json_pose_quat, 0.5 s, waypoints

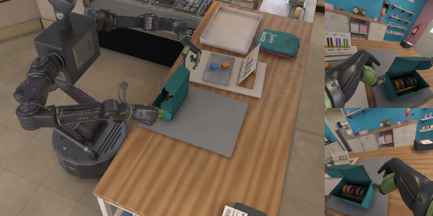R 590 -199 145, 17 78 -60, 98 -13 12, 23, tips 15 21 124, 15 73 125, 7 44 73, -10 41 65, -22 39 59. L 614 124 141, 7 -80 -60, -99 0 -12, 22, tips 15 -21 124, 15 -73 126, 7 -44 74, -10 -41 66, -21 -39 60. Base. Camera 923 -988 1114, -25 62 -75, 92 38 1
{"right": {"position": [0.590, -0.199, 0.145], "rotation": [0.253, -0.653, -0.611, -0.369], "gripper": 0.023, "thumb": [0.015, 0.021, 0.124], "index": [0.015, 0.073, 0.125], "middle": [0.007, 0.044, 0.073], "ring": [-0.010, 0.041, 0.065], "little": [-0.022, 0.039, 0.059]}, "left": {"position": [0.614, 0.124, 0.141], "rotation": [0.278, 0.613, -0.651, 0.351], "gripper": 0.022, "thumb": [0.015, -0.021, 0.124], "index": [0.015, -0.073, 0.126], "middle": [0.007, -0.044, 0.074], "ring": [-0.010, -0.041, 0.066], "little": [-0.021, -0.039, 0.060]}, "base": [0.000, 0.000, 0.000]}

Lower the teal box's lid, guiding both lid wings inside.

{"right": {"position": [0.633, -0.198, 0.153], "rotation": [0.212, -0.533, -0.714, -0.402], "thumb": [0.015, 0.020, 0.124], "ring": [-0.010, 0.040, 0.066], "little": [-0.021, 0.039, 0.059]}, "left": {"position": [0.657, 0.117, 0.149], "rotation": [0.243, 0.484, -0.746, 0.387], "gripper": 0.023, "ring": [-0.010, -0.040, 0.066]}}
